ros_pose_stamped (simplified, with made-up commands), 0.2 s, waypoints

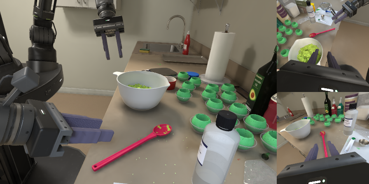R 471 -498 109, 72 52 -47, 58 -81 0, 40. L 479 -173 203, 19 -59 -79, -98 -9 -18, 36. Camera 524 -804 345, 8 90 -42, 100 -6 5
right_pose: {position: {x: 0.4714, y: -0.4977, z: 0.1086}, orientation: {x: -0.815, y: -0.263, z: -0.491, w: 0.158}}
right_gripper: {position: 0.0402}
left_pose: {position: {x: 0.4793, y: -0.1732, z: 0.2034}, orientation: {x: 0.677, y: -0.659, z: 0.290, w: 0.152}}
left_gripper: {position: 0.0362}

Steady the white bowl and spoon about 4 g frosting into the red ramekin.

finished: true
